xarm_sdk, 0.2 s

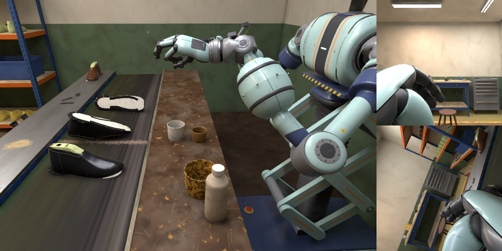R 524 -191 1039, 76 63 15, 65 -73 -19, 96, tips 15 -12 123, 21 106 124, 4 106 125, -13 107 122. L 649 101 1025, 64 -51 -57, -75 -28 -60, 50, tips 15 -15 124, 24 -80 125, 6 -80 125, -10 -40 66. Camera 620 834 1171, -4 -89 -45, -100 4 0
right.set_servo_cartesian([524.1, -191.1, 1039.2, -52.5, -75.9, -86.8])
right.set_gripper_position(850)
right.move_thumb(14.9, -12.0, 123.1)
right.move_index(21.1, 105.6, 124.2)
right.move_middle(3.9, 106.3, 125.3)
right.move_ring(-12.6, 106.7, 121.6)
left.set_servo_cartesian([649.1, 101.4, 1025.1, -133.4, -34.4, -100.4])
left.set_gripper_position(447)
left.move_thumb(15.2, -14.5, 124.3)
left.move_index(23.5, -80.1, 125.3)
left.move_middle(6.3, -79.9, 125.3)
left.move_ring(-9.9, -40.1, 66.3)

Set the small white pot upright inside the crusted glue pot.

right.set_servo_cartesian([524.1, -191.0, 1039.1, -52.3, -75.9, -87.0])
left.set_servo_cartesian([647.8, 65.0, 996.1, -138.3, -22.6, -106.6])
left.set_gripper_position(454)
left.move_thumb(15.3, -13.7, 124.3)
left.move_index(23.8, -79.8, 125.5)
left.move_middle(6.3, -80.2, 125.3)
left.move_ring(-10.1, -40.1, 66.7)
